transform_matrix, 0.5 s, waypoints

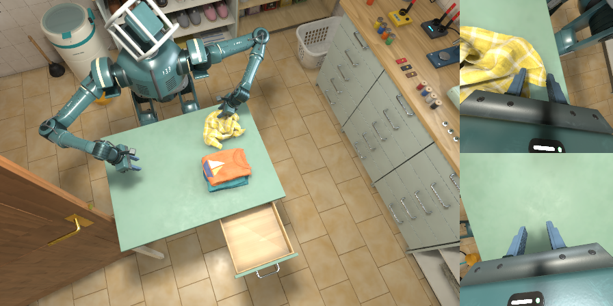R 439 -166 951, -1 39 -92, 100 5 1, 40. L 195 275 821, -19 -49 -85, -93 36 0, 42. Base. Camera 1015 108 2184, -39 10 -92, 26 97 0
right matrix: -0.053 0.999 -0.008 0.439 0.919 0.052 0.391 -0.166 0.391 0.013 -0.920 0.951; gripper: 0.040
left matrix: -0.303 -0.934 -0.186 0.195 -0.793 0.356 -0.494 0.275 0.528 -0.002 -0.849 0.821; gripper: 0.042
base: 0.000 0.000 0.000

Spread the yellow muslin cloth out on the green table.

right matrix: -0.052 0.999 -0.007 0.439 0.920 0.051 0.388 -0.166 0.388 0.014 -0.921 0.950
left matrix: -0.303 -0.935 -0.186 0.195 -0.793 0.356 -0.494 0.274 0.528 -0.002 -0.849 0.813; gripper: 0.034
